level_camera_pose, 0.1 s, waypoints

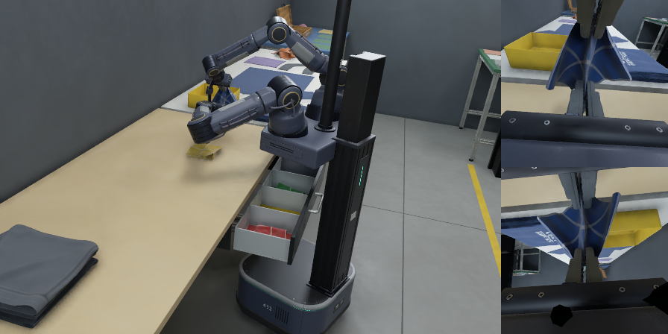R -76 624 2197, 22 64 74, -96 0 29, 4. L -85 702 2178, 29 17 94, 96 0 -29, 4. Base. Camera 1633, 3 42 91, 100 -8 0
R481656799522564574404500529004 L479675794529517594596500471004 B500500500

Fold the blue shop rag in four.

R477656800520573565404500529000 L475675793528529591596500470000
